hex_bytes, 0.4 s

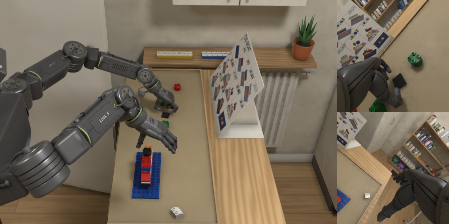R -25 841 870, 0 100 0, 100 0 0, 81, tips 13 -10 103, 18 89 104, 3 90 105, -11 90 102, -24 88 86. L 5 1145 1391, 0 100 0, -98 0 21, 28, tips 13 -11 91, 13 -67 92, 5 -37 62, -9 -34 55, -18 -33 50. Base. Camera 1172, 1 64 77, 100 -1 0

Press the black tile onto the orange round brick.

8008008008008008000008008008008008008008008008008008008008008008008047FF8A280A809801A63800800800800800800800800800800800800800800800800800800
